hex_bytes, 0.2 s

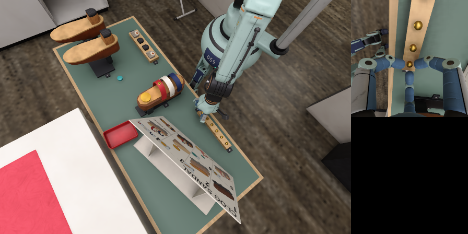R 184 718 291, 0 100 0, -97 0 -26, 20, tips 0 -18 133, 16 9 132, -16 9 132. Base. Camera 746, 7 94 35, 100 -7 0

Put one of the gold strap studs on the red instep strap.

8077F8857800800800DB6800800800800800800800800800800800800
